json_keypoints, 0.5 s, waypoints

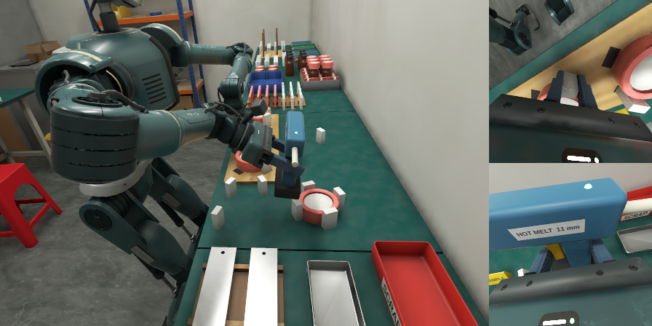R 476 -203 176, 87 -1 -49, -1 -100 0, 58. L 298 107 42, 0 -1 -100, 71 71 0, 24. Base. Camera 438 -745 513, -12 84 -52, 99 9 -8
{"right": {"points": [372.0, -201.4, 235.4, 477.0, -164.2, 176.2, 475.9, -242.1, 176.6]}, "left": {"points": [297.6, 108.1, 162.2, 313.7, 122.5, 42.1, 282.5, 91.4, 42.3]}, "base": [0.0, 0.0, 0.000]}

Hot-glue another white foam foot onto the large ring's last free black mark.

{"right": {"points": [371.4, -201.4, 236.1, 476.5, -165.6, 177.1, 475.4, -240.5, 177.4]}, "left": {"points": [300.8, 105.0, 162.2, 324.8, 127.3, 42.1, 278.0, 80.6, 42.3]}}
